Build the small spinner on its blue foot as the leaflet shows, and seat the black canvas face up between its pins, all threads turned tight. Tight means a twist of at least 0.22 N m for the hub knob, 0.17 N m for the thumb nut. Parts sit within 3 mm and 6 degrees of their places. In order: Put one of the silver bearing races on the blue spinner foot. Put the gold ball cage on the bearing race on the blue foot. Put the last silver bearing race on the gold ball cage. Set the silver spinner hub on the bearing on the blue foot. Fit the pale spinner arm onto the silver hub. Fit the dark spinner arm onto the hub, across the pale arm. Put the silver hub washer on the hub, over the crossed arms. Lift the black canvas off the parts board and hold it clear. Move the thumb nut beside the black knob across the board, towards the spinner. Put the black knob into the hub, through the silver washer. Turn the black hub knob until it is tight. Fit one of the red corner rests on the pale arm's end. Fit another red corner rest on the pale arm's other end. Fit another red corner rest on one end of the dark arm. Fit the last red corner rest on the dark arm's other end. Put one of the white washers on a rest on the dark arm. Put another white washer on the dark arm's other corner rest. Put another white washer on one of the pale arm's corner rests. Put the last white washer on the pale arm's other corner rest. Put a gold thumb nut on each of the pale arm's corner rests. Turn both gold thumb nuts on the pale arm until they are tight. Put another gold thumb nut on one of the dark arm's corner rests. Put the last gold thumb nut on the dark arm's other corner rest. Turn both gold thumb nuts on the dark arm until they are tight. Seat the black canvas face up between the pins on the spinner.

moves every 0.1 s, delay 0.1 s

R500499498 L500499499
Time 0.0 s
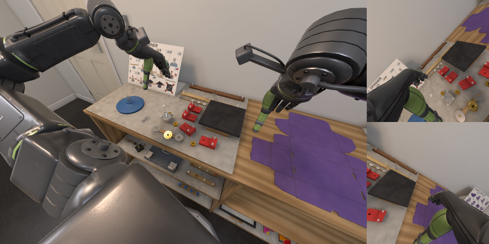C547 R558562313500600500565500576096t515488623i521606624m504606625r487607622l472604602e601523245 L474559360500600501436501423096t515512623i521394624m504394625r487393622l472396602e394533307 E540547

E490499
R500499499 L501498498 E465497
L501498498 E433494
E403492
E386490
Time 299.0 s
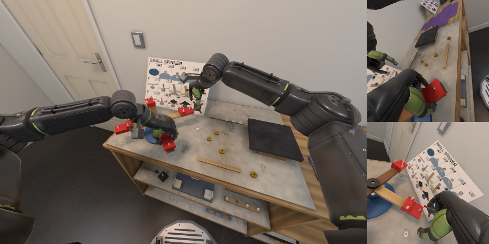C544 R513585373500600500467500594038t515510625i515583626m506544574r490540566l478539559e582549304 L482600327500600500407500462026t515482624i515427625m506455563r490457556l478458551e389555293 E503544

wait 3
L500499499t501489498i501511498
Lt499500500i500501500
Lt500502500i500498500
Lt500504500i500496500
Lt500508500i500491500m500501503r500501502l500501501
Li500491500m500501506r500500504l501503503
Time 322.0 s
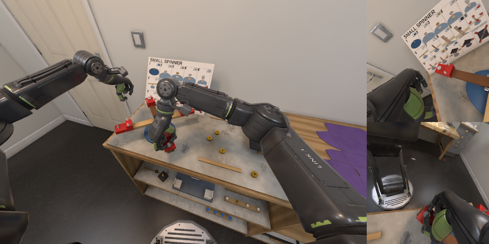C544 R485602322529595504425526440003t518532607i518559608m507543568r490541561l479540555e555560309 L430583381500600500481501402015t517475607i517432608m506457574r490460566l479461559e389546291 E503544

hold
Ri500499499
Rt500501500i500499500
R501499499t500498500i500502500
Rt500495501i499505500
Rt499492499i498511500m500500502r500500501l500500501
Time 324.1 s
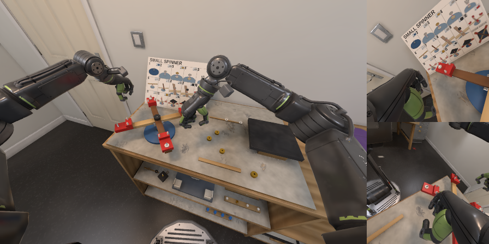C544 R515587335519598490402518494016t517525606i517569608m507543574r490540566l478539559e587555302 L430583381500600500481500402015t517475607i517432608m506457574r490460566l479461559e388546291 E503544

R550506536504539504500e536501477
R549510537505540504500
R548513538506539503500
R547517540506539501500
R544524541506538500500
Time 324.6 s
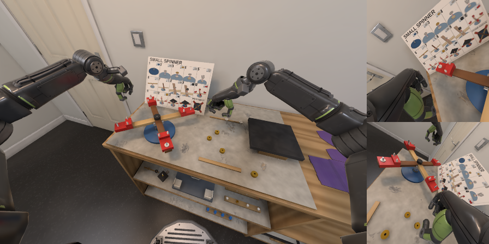C544 R542591356503599490424508564016t517525606i517569608m507543574r490540566l478539559e606557290 L429583381500600500481501402015t517475607i517432608m506457574r490460566l479461559e388546291 E503544

R540530540506535500500 L500499499
R534536538505530500500
R526539535504524499500
R517538528503516499500
R508533519502507499500e486511510
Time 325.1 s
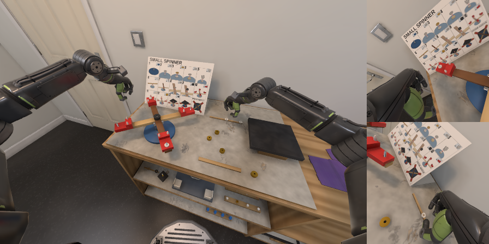C544 R563608378499600498474501597016t517525606i517568608m507543574r490540566l478539559e607563289 L429583381500600500481500402015t517475607i517432608m506457574r490460566l479461559e388546291 E503544

R502522510
R500509504
hold
hold
hold
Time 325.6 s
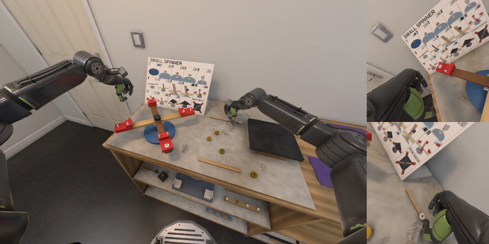C544 R565619384500600500480500598016t517525606i517568608m507543574r490540566l478539559e603568291 L429583381500600500481500402015t517475607i517432608m506457574r490460566l479461559e388547291 E503544

hold
R500506499
R500513498
R500514498
R500512499
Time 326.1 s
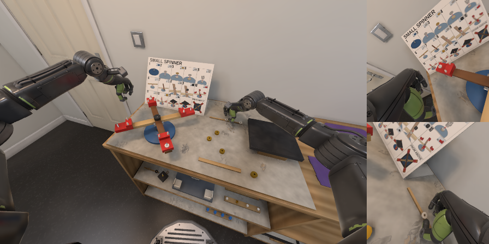C544 R565623383500600500480500598016t517525606i517568608m507543574r490540566l478539559e603569291 L429583381500600500481500402015t517475607i517432608m506457574r490460566l479461559e388547291 E503544

R500509499
R500505499
R500502499
hold
hold
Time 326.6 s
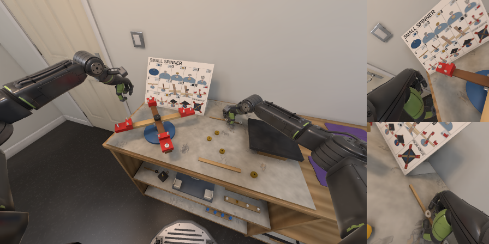C544 R565627384500600500480500598016t517525606i517568608m507543574r490540566l478539559e602571291 L429583381500600500481500402015t517475607i517432608m506457574r490460566l479461559e388547291 E503544

hold
Rt500504500i500495500
hold
Ri500495500
Rt500502500i501495500
Rt500502500i501495500
Rt500502500i500495500
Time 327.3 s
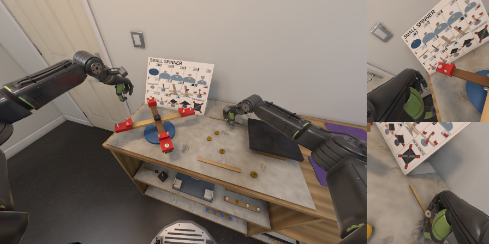C544 R565627384500600500480500598008t517529606i518563608m507543574r490540566l478539559e602571291 L429583381500600500481500402015t517475607i517432608m506457574r490460566l479461559e388547291 E503544

Rt500503500i500495500
Rt500500499i500499499
Rt500501499i500498498m500500498r500500498l501501499
Rm500500497r500500497l501501498
R500497499t501503500i501497499m500500497l501500497
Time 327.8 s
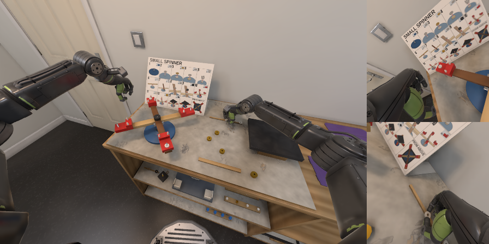C544 R565627384500600500480500598006t517530606i518559608m507543574r490540565l479539559e602571291 L429583381500600500481500402015t517475607i517432608m506457574r490460566l479461559e388547291 E503544

R500493498m500500497r500501498l500500498
R500486498r500501498l500500498
R501479499t500502499i500497499m500500498
R501477499
R500481499
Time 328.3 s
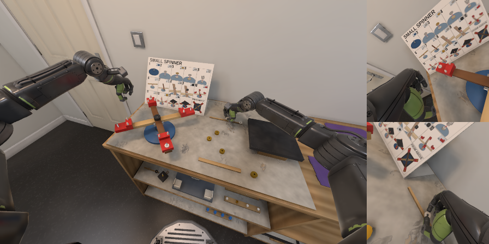C544 R565622384500600500480500598004t518532607i519558608m507543569r491541561l479540556e603569291 L429583381500600500481500402015t517475607i517432608m506457574r490460566l479461559e388547291 E503544

R500487499
hold
hold
hold
hold
R500485499
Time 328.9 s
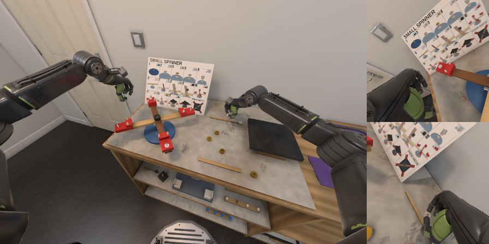C544 R565616384500600500480500598003t518532607i518558608m507543569r491541561l479540555e603567291 L429583381500600500481500402015t517475607i517432608m506457574r490460566l479461559e388547291 E503544

R500471499
R500468499
R500475498e499487503
R500485499
hold
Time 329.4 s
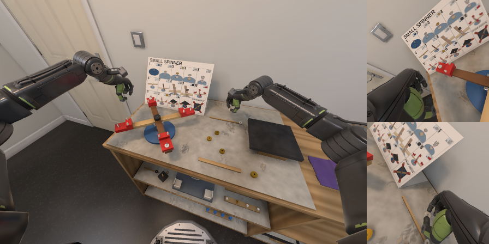C544 R565605384500600500480500598003t518532607i518558608m507543569r491541561l479540555e604562292 L429583381500600500481501402015t517475607i517432608m506457574r490460566l479461559e388547291 E503544

R500499499
hold
hold
B500500494
B500500484
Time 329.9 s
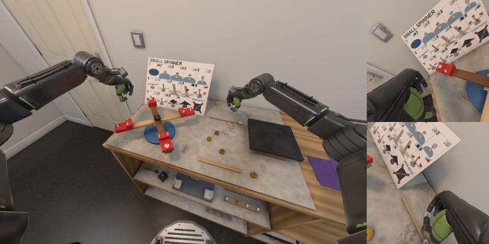C544 R565604384500600500480500598003t518532607i518558608m507543569r491541561l479540555e604561292 L429584381500600500481500402015t517475607i517432608m506457574r490460566l479461559e388547291 E503544

B500500472
B499500461
B499500451
B499500442
B499500436
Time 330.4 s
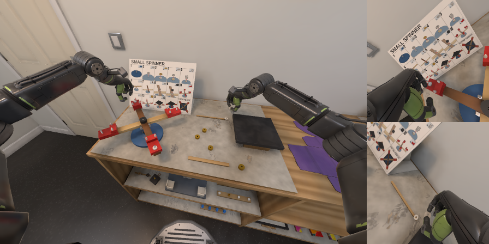C544 R565604384500600500480500598003t518532607i518558608m507543569r491541561l479540555e602561294 L429584381501600500481501402015t517475607i517432608m506457574r490460566l479461559e387547288 E503544

B499499429
B499499425
B499500424
B499500422
B499500424
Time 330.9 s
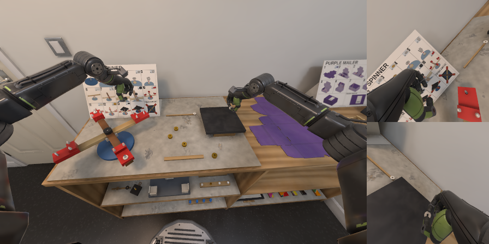C544 R565604384500600500480500598003t518532607i518558608m507543569r491541561l479540555e602561295 L429584381500600500481500402015t517475607i517432608m506457574r490460566l479461559e386547287 E503544

B499500426
B499500431
B500500437
B500500444
B499500453
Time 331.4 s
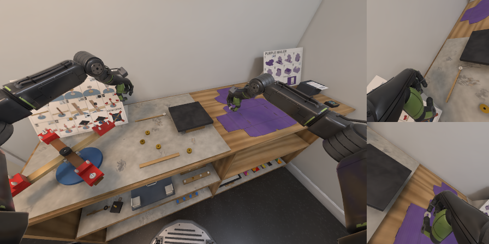C544 R565604384500600500480500598003t518532607i518558608m507543569r491541561l479540555e602562294 L429584381500600500481500402015t517475607i517432608m506457574r490460566l479461559e386547288 E503544

B499500464
B500500475
B500500486
hold
hold
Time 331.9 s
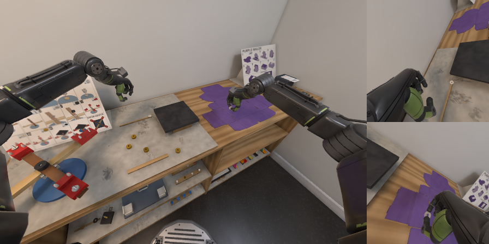C544 R565604384500600500480500598003t518532607i518558608m507543569r491541561l479540555e604561292 L429584381500600500481500402015t517475607i517432608m506457574r490460566l479461559e388547291 E503544

hold
hold
hold
L515503508500498500500
L528510518500497500500
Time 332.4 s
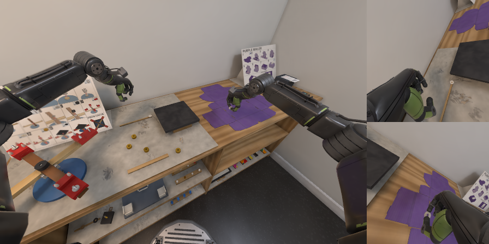C544 R565604384500600500480500598003t518532607i518558608m507543569r491541561l479540555e604562292 L430584382500600500481501402016t517475607i517432608m506457574r490460566l479461559e388547291 E503544

L533528521500495500500
L530545519500493500500
L522556513501493500500e522521518
L515558508501493500500e517521511
L508546503501495500500
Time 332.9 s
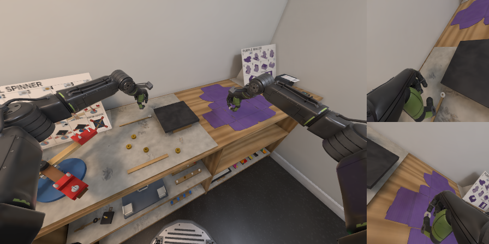C544 R565604384500600500480500598003t518532607i518558608m507543569r491541561l479540555e604561291 L444606391500600500492500400016t517475607i517432608m506457574r490460566l479461559e400553301 E503544

L504533501
L501516500
hold
hold
hold
hold
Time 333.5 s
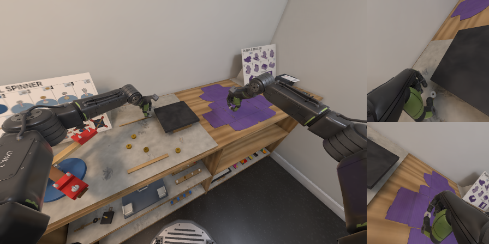C544 R565604384500600500480500598003t518532607i518558608m507543569r491541561l479540555e604561292 L446618393500600501495501400016t517475607i517432608m506457574r490460566l479461559e404559304 E503544

hold
L499498500
hold
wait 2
L500506498
L500513498
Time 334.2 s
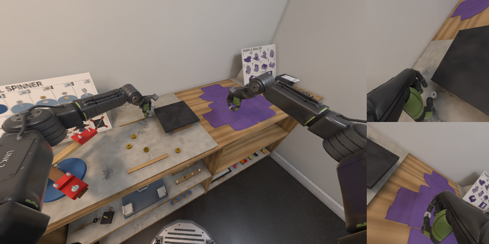C544 R565604384500600500480500598003t518532607i518558608m507543569r491541561l479540555e604561292 L446617393500600501495501400016t517475607i517432608m506457574r490460566l479461559e404559304 E503544

L500516498500499500500
L500513498
L500508499500500500500
L500505499
hold
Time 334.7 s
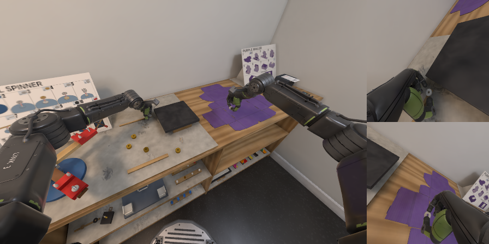C544 R565604384500600500480500598003t518532607i518558608m507543569r491541561l479540555e604561292 L446624393500600500496500400016t517475607i517432608m506457574r490460566l479461559e405563304 E503544

L500500499
hold
hold
Lt500495500i500505500
hold
Li500505500
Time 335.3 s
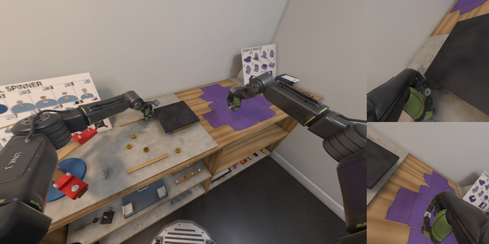C544 R565604384500600500480500598003t518532607i518558608m507543569r491541561l479540555e604561292 L446625393500600500496500400012t517472607i517434608m506457574r490460566l479461559e405563304 E503544

Li501505500
Lt500499500i500505500
Lt501498500i501505500
Lt500499500i500501500
Lt500499499i500502499m500500499r500500499
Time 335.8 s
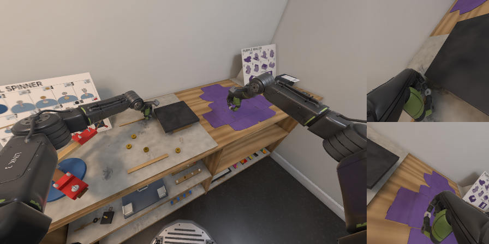C544 R565604384500600500480500598003t518532607i518558608m507543569r491541561l479540555e604561292 L446625393500600500496500400006t517469607i518440608m506457574r490460566l479461559e405563304 E503544

L500498498t500499498m500500497r500500497l500500498
L500495498t501497498i501504498
L500490499t500498499m500500497r500500497l501500497
L500483499m500500497r500499498
L500478499l500499498
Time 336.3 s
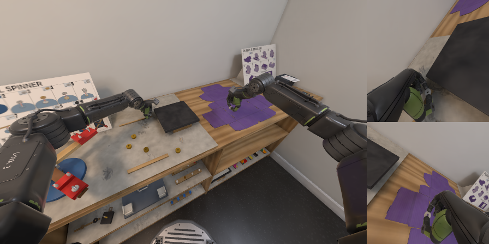C544 R565604384500600500480500598003t518532607i518558608m507543569r491541561l479540555e604561292 L446623393500600500496500400005t518468606i518441608m506457570r490460562l479461556e404562304 E503544

L500478499
L500484499
L500491498
hold
hold
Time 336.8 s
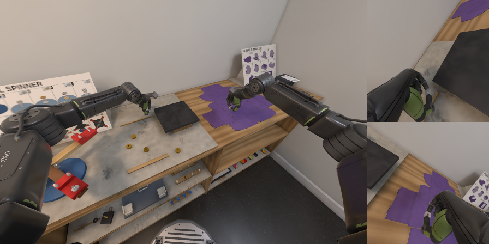C544 R565604384500600500480500598003t518532607i518558608m507543569r491541561l479540555e604561292 L446615393500600500496500400005t518468606i518441608m507457569r490459561l478460555e403559303 E503544

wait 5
L501483499e502490502
L501465499e501481502
L500450499
L499446499
L500453499
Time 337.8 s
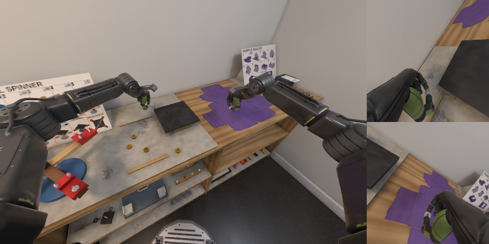C544 R565604384500600500480500598003t518532607i518558608m507543569r491541561l479540555e604561291 L446603392500600501496501400005t517468606i518441608m507457569r490459561l478460555e403553303 E503544

L500468499
L500483499
hold
hold
hold
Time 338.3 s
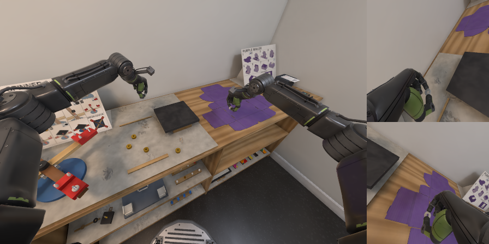C544 R565604384500600500480500598003t518532607i518558608m507543569r491541561l479540555e604561292 L446588392500600500495500400005t517468606i518441608m507457569r490459561l478460555e404547303 E503544

B500502506
B499504516
B499507528
B499510539
B498514549
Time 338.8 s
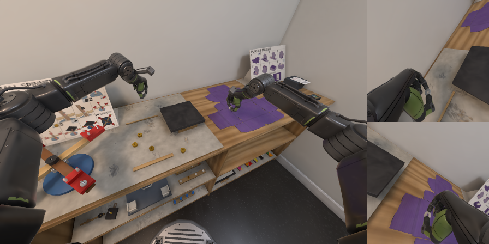C544 R565604384500600500480500598003t518532607i518558608m507543569r491541561l479540555e605561290 L446588392500600500495500400005t517468606i518441608m507457569r490459561l478460555e405547305 E503544

B497516558
B497517566
B497518571
B497520575
B496521577
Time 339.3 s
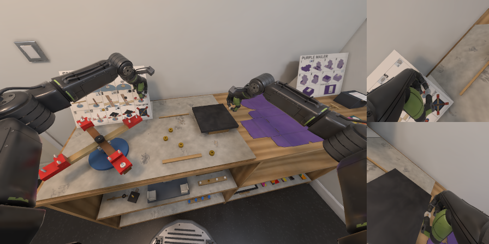C544 R565604383500600500480500598003t518532607i518558608m507543569r491541561l479540555e607561288 L446588392500600500496500400005t517468606i518441608m507457569r490459561l478460555e407547306 E503544

B496521578
B496520576
B497519573
B497517567
B497516560
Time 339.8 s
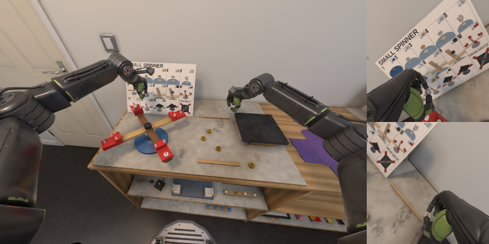C544 R565604383500600500480500598003t518532607i518558608m507543569r491541561l479540555e607561289 L446588392501600500495500400005t517468606i518441608m507457569r490459561l478460555e407547306 E503544

B498514553
B498512544
B499509534
B499506522
B500502511
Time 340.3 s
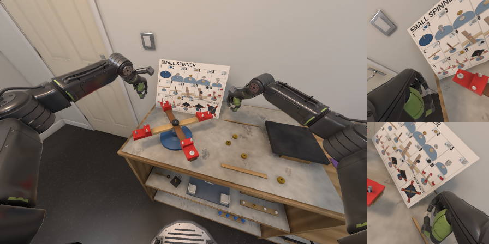C544 R565604384500600500480500598003t518532607i518558608m507543569r491541561l479540555e605561291 L447588392501600500495500400005t517468606i518441608m507457569r490459561l478460555e405547304 E503544

hold
hold
hold
hold
hold
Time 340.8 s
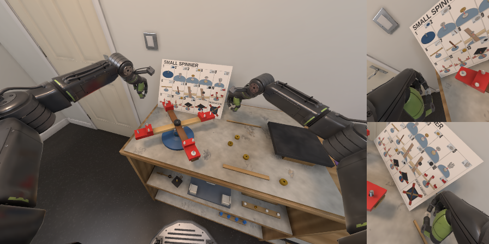C544 R565604384500600500480500598003t518532607i518558608m507543569r491541561l479540555e603561291 L446588392500600500495500400005t517468606i518441608m507457569r490459561l478460555e403547303 E503544

hold
hold
hold
L501497482
L502495463500501500500
L502496448500502500500
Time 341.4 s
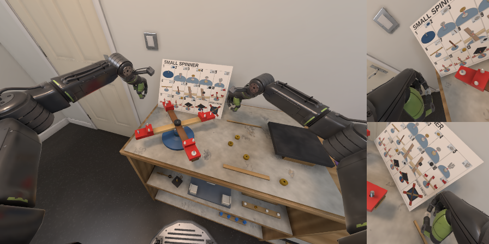C544 R565604383500600500480500598003t518532607i518558608m507543569r491541561l479540555e604561291 L447588390500600500495500400005t517468606i518441608m507457569r490459561l478460555e401547302 E503544

L502499439500502500500
L502503436500502500500e469500471
L503505436500503500500e472501471
L503508439499503500500e476504473
L503509445e481505477
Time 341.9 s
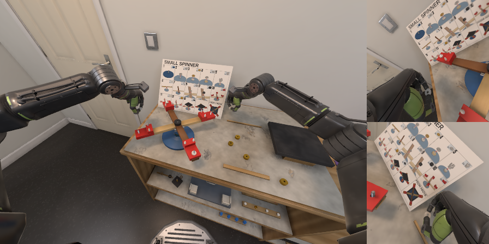C544 R565604384500600500480500598003t518532607i518558608m507543569r491541561l479540555e604562292 L448589359500600502491502400005t517468606i518441608m507457569r490459561l478460555e385547287 E503544

L502510456499501500500e488504483
L501508468e491501487
L501504483e494502493
Le499500499
hold
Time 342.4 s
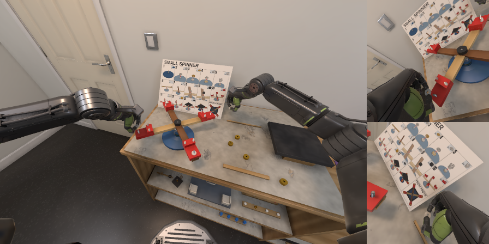C543 R565604384500600500480500598003t518532607i518558608m507543569r491541561l479540555e604562292 L449593339500600502489502401005t517468606i518441608m507457569r490459561l478460555e378549279 E503544

L500499499
L500500498
L500504497499500500500
L500508497
L500509498
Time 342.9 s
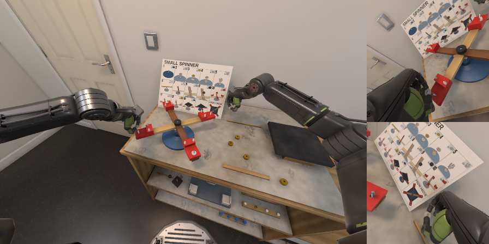C544 R565604384500600500480500598003t518532607i518558608m507543569r491541561l479540555e604561292 L449594339500600501489501401005t517468606i518441608m507457569r490459561l478460555e378549278 E503544

L501508499
L501505499
L501502499
L501502499
L501502499
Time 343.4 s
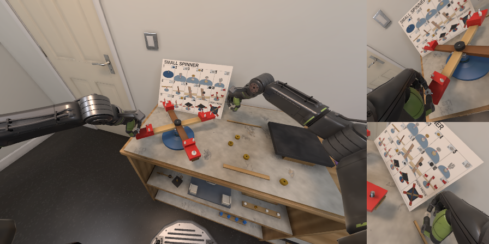C544 R565604384500600500480500598003t518532607i518558608m507543569r491541561l479540555e604561292 L449598338500600500490500401005t517468606i518441608m507457569r490459561l478460555e378550279 E503544

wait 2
L500499499
hold
L500500499
L500502499
L500504499
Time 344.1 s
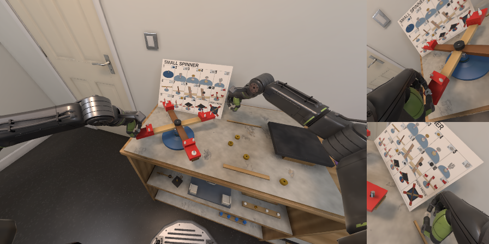C544 R565604384500600500480500598003t518532607i518558608m507543569r491541561l479540555e604561292 L449599338500600500489500401005t517468606i518441608m507457569r490459561l478460555e378551279 E503544

L500504499
L500503499
L500502499
hold
hold
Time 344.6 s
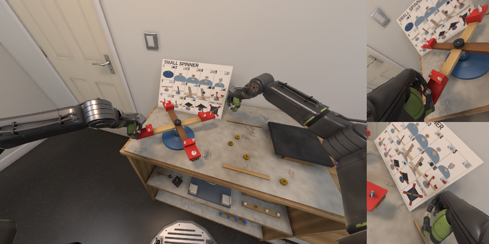C544 R565604384500600500480500598003t518532607i518558608m507543569r491541561l479540555e604561292 L449601338500600500490500401005t517468606i518441608m507457569r490459561l478460555e378552279 E503544

hold
R490489494496498500500 Lt500499500i500502499
R478478489492496501500 Lt500500499i500501500
R467472486488494501500 L500497499t500502500i500498500
R460474483484493501500 L500495499t500505500i500496500
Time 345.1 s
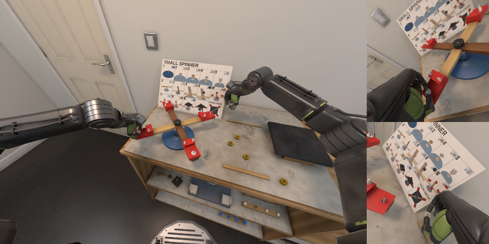C544 R559598381499600492477508597003t518532607i518558608m507543569r491541561l479540555e601559294 L449601338500600500490500401005t517469606i518440608m507457569r490459561l478460555e378552279 E503544

R453480480482492501500 L500488500t499508501i499491499m500500501r500500501l500500501
R453489479484493501500 L500479500t500505501m500500503r500500502l500500502
R464500482489495500500 L500464499t500502500m500500504
R478507487495498500500e488500506 L501455499t500499499m500500504r500500502l500500502e501492502
R490507493498499500500 L502468499r500500502e501488501
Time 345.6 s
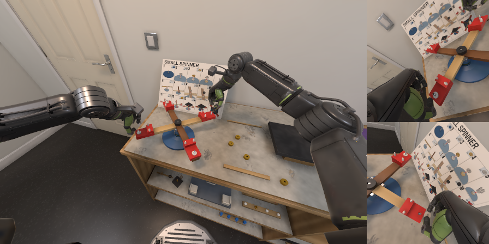C544 R537592370501594466465532588003t518532607i518558608m507543569r491541561l479540555e587553303 L449589338500600501490501401017t517476607i517431607m506457572r490459563l478460557e379549279 E503544

L502489498i500501501
Lr500500502l500500501
L500500499m500500501r500501501
Ll501501502
R501503498501501501500 Ll501501501
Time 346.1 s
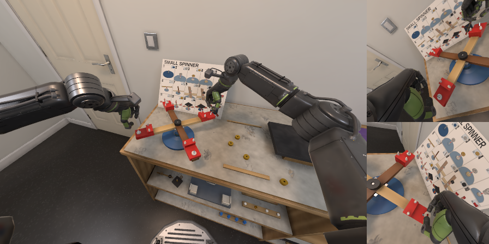C544 R535594370501594465465533588003t518532607i518558608m507543569r491541561l479540555e586553303 L449584338500600500489500401015t517475606i517432608m506457574r490460566l478460559e379546279 E503544

R502508498501503501500
R503509498
R502507499
R501504499
R500503499
